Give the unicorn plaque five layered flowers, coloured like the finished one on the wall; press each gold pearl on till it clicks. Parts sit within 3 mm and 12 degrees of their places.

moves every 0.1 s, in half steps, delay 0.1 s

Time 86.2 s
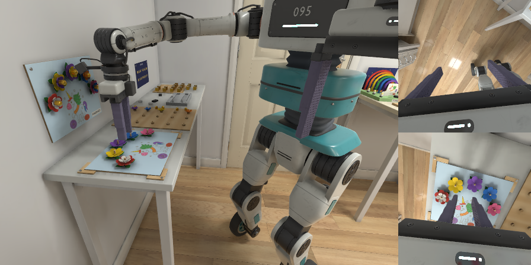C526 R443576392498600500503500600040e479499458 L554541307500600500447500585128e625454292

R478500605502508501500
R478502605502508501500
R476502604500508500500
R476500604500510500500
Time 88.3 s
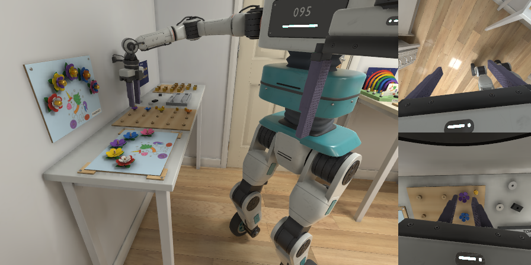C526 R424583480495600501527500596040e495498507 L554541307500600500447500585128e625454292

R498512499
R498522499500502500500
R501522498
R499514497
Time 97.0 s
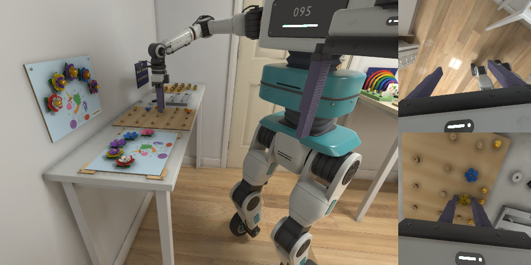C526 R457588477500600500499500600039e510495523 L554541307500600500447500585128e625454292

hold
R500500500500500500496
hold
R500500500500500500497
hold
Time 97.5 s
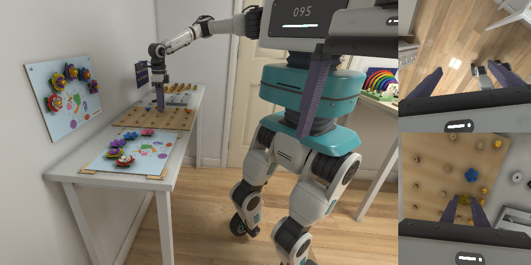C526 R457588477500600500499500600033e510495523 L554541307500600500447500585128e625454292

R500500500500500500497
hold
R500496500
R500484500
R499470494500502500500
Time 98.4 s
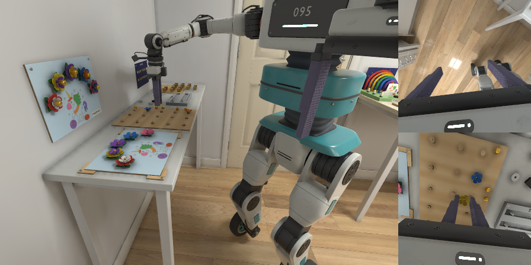C526 R454577466500600500507500600029e505495519 L554541307500600500447500585128e625454292

R475496403500520500508e435504434
R473498402500520500500e438500429
R475500403500520500500
R473500402499520502500
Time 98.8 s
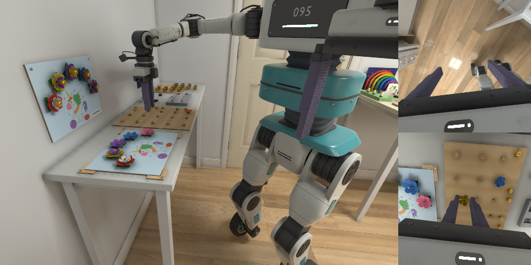C526 R448576444500600501523499597030e492496503 L554541307500600500447500585128e625454292

R475502403497520501500
R475500403497520501500
R475500403499520502500
R473500402501520503500
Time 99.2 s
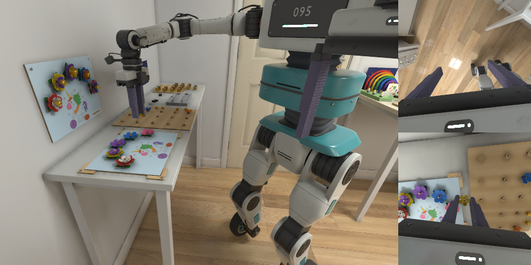C526 R443576423501600500538500593029e483497485 L554541307500600500447500585128e625454292

R473500402499520502500
R475500403499518502500
R474508407499518502500
R478518417499516502500
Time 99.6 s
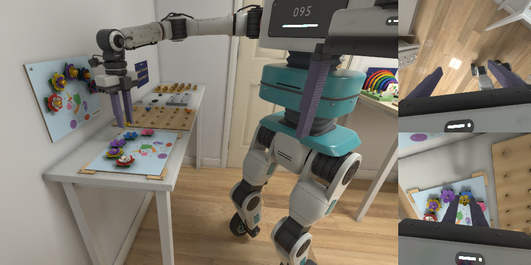C526 R437577401501600500551499586029e479499462 L554541307500600500447500585128e625454292

R485524445
R491526473499502502500
R495516492
R498506499
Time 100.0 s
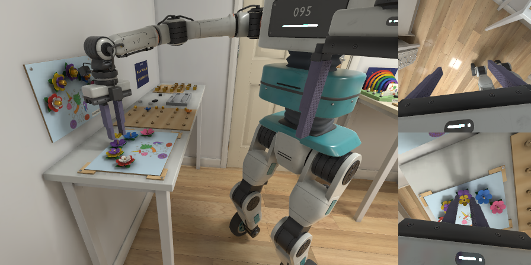C526 R435582393500600500555500584029e480502452 L554541307500600500447500585128e625454292

hold
hold
R500504500
R500510500
R500512500
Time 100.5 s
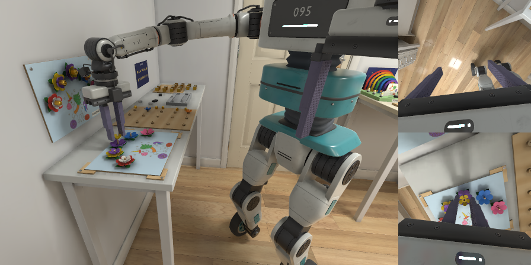C526 R435582393500600500555500584029e480502452 L554541307500600500447500585128e625454292

R500512500
R501514498
R500516500500500500510
hold
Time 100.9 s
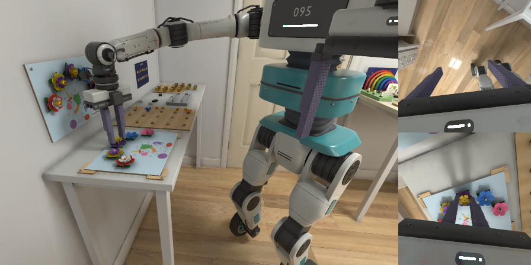C526 R435586393500600500555500584029e480504451 L554541307500600500447500585128e625454292

hold
hold
R500498500
R502486501
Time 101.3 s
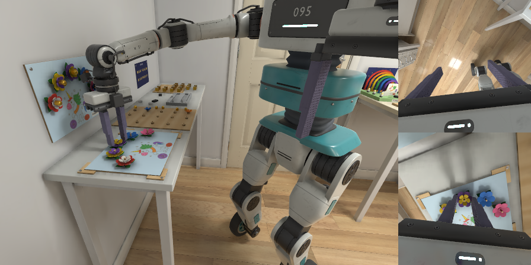C526 R435586393500600500555500584039e480504451 L554541307500600500447500585128e625454292

R504470505
R519458526500498500500
R534456550500494500500
R547470571500492500500
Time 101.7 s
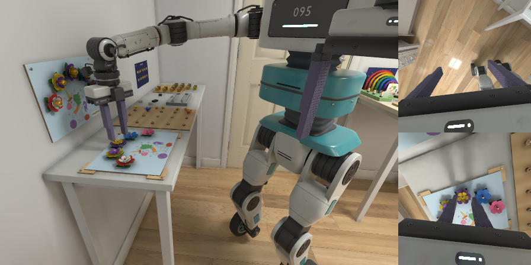C526 R438579397500600500553500585039e479500462 L554541306500600500447500585128e625454292

R555488581501492498500
R559498583501492498500
R559500583501492498500e524488599
R559502586501492498500e528488589
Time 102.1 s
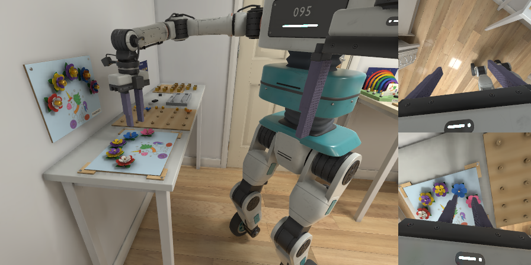C526 R448576412499600500549501587039e481498479 L554541307500600500447500585128e625454292

R560502584499492497500
R560502584499492497500
R560500584501492498500
R557500584501492498500
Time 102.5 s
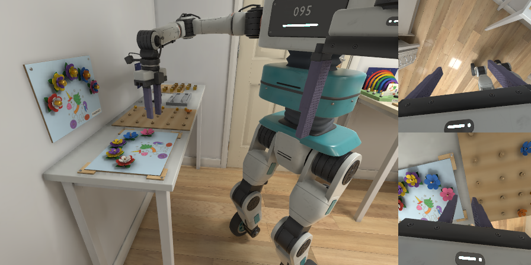C526 R461576430499600499543501590039e489496499 L554541307500600500447500585128e625454292

R559502583501492498500
R559502583501492498500
R559500583501494498500
R559500583501494498500
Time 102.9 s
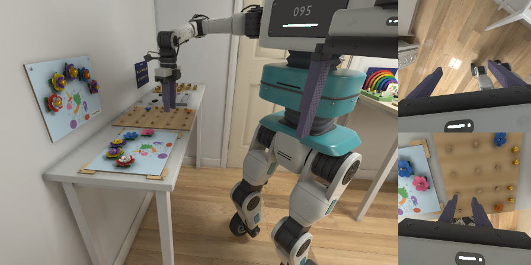C526 R475576451499600499537501593039e508494521 L554541307500600500447500585128e625454292

R559504583501492498500
R555514578501492498500e586492551
R548524569501494498500e576494537
R530528546501496498500e546498520
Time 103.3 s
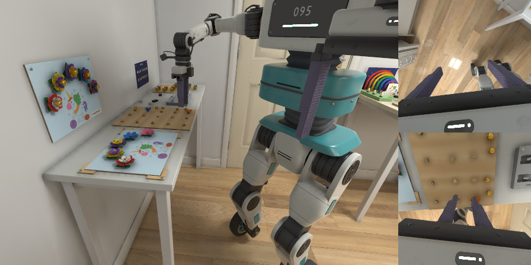C526 R488579469499600499532501595039e527492532 L554541307500600500447500585128e625454292

R513528520
R503520507
hold
hold
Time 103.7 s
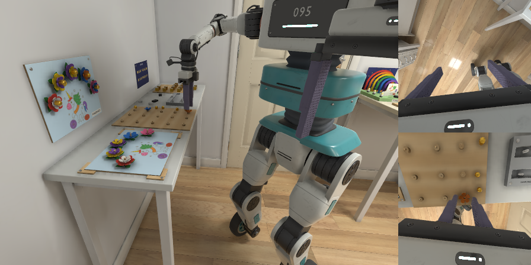C526 R491583473500600500531500595039e529492533 L554541307500600500447500585128e625454292

hold
R499510497
R499520497
R501520498
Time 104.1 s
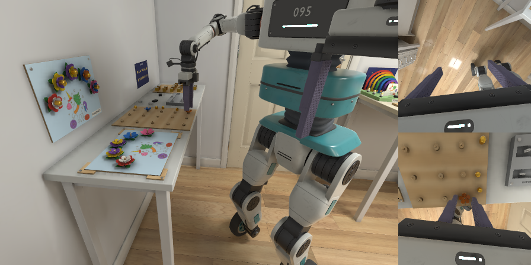C526 R491585473500600500531500595039e528492533 L554541307500600500447500585128e625454292

R501514498500502500500
R500508500
hold
hold
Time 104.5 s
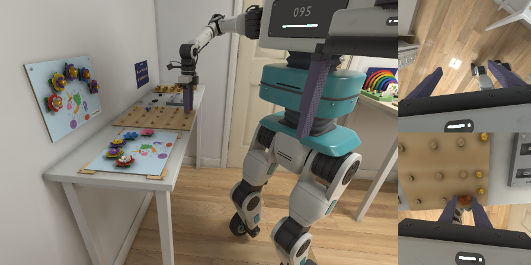C526 R491588473500600500532500595039e527492532 L554541307500600500447500585128e625454292

R500500500500500500497
hold
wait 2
R500500500500500500497
hold
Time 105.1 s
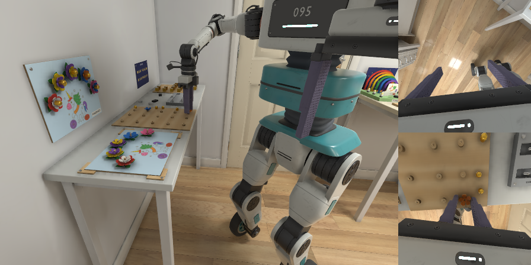C526 R491588473500600500532500595033e527492532 L554541307500600500447500585128e625454292

R500500500500500500497
hold
R500496500
R500482500
R496466495500498500497
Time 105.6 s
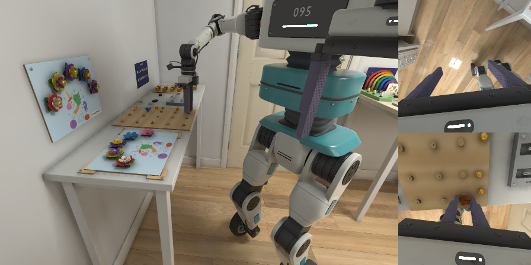C526 R491587473500600500532500595031e527492533 L554541307500600500447500585128e625454292

R480454473500494500496
R459450445500490500508
R445468427500488500500
R437488417500486500508
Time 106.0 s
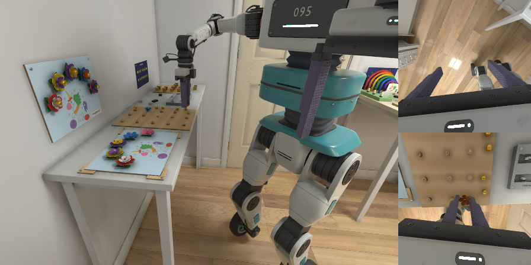C526 R485577464500600500526500596029e517493527 L554541307500600500447500585128e625454292

R434498415500486500500
R434500415500486500500
R435500413499486502500e424502425
R435500413499486502500
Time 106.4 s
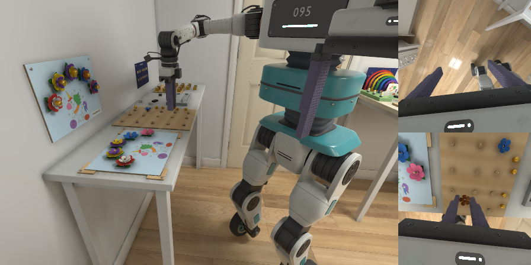C526 R470576445501600500516500599030e497496511 L554541307500600500447500585128e625454292

R435500413499486502500
R436500414499486502500
R434500415499486502500
R434502415499486502500
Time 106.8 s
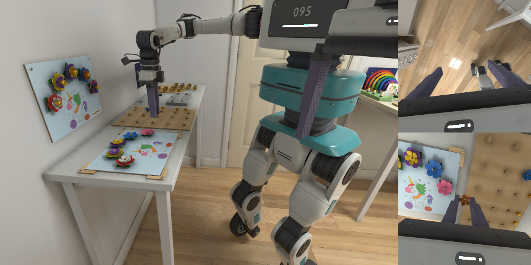C526 R456576426501600500505500600030e485497491 L554541307500600500447500585128e625454292

R437508417499486502500
R442514424498488503500
R459524450500492504500
R478530474
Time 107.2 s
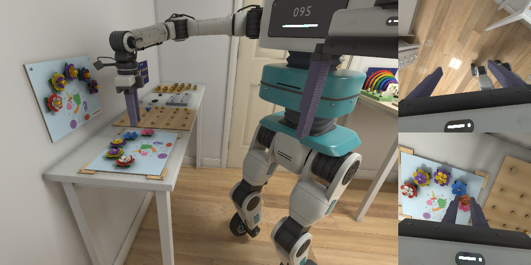C526 R443578409501600500495500600030e480500471 L554541307500600500447500585128e625454292

R491520492499500502500
hold
hold
hold
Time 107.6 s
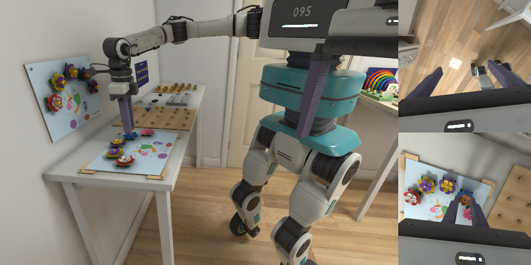C526 R441582407500600500495500600030e480501470 L554541307500600500447500585128e625454292

R500506500
R500510500
R500512500
R500512500e499498497
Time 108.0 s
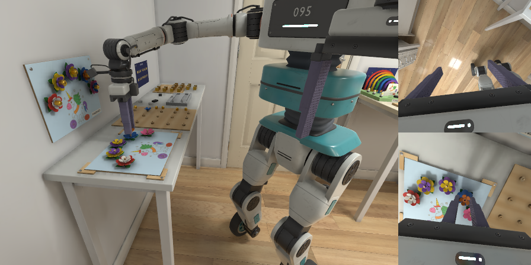C526 R441583407500600500495500600030e480502470 L554541307500600500447500585128e625454292

R500514500
R500512500500500500510
R500510500
hold
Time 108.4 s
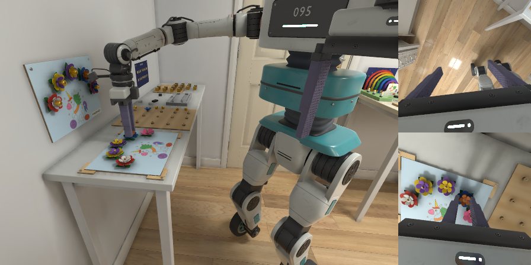C526 R441586407500600500495500600030e480502469 L554541307500600500447500585128e625454292

hold
hold
hold
R500496500
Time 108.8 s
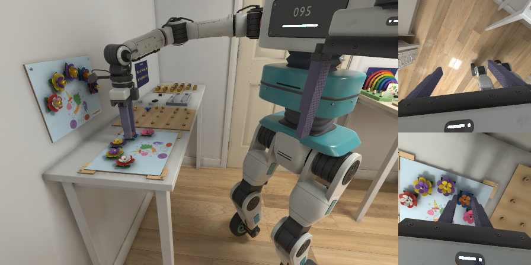C526 R441586407500600500495500600040e480502469 L554541307500600500447500585128e625454292

R501482503
R501466510
R498458539500502500500
R497460574
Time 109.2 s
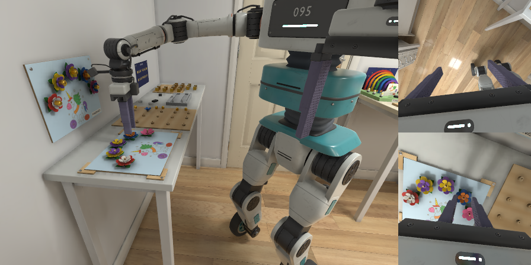C526 R441580410500600500495500600040e480499473 L554541306500600500447500585128e625454292

R499476597500502500500
R500492607500504500500
R499500609501504498500
R499500609
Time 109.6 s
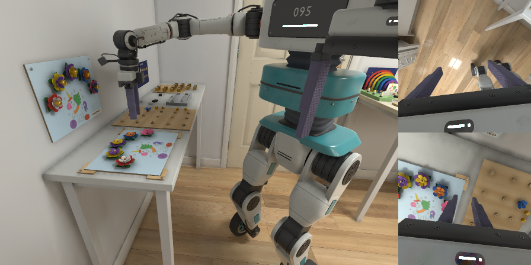C526 R441577430499600500498500600040e484497488 L554541307500600500447500585128e625454292

R499500609501502498500
R499500609500504500500
R499502609500504500500
R497502608
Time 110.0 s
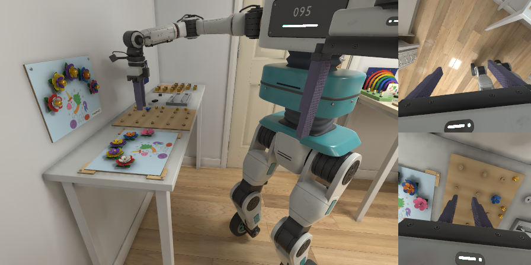C526 R441577457500600499500501600040e495496508 L554541307500600500447500585128e625454292

R498510603501504498500
R499520594
R501528565
R500530533
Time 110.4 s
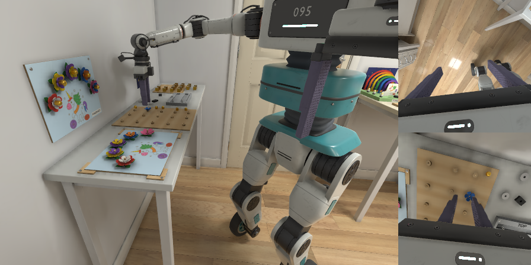C526 R440580476500600500502500600040e501496515 L554541307500600500447500585128e625454292

R500520512
hold
hold
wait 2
R499500497
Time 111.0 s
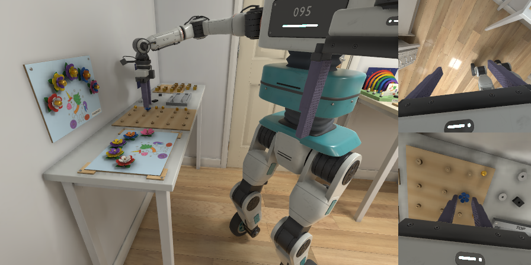C526 R440583478500600500502500600040e502496516 L554541307500600500447500585128e625454292

hold
hold
hold
R499510497
R499522497
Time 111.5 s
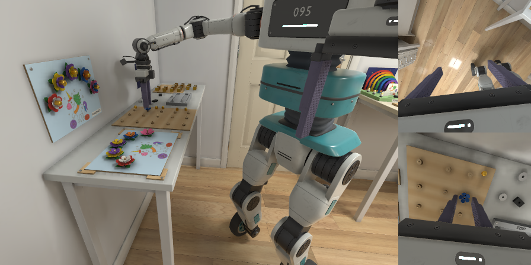C526 R440583478500600500502500600040e502497516 L554541307500600500447500585128e625454292

R500522500
R500514500
R500506500
hold
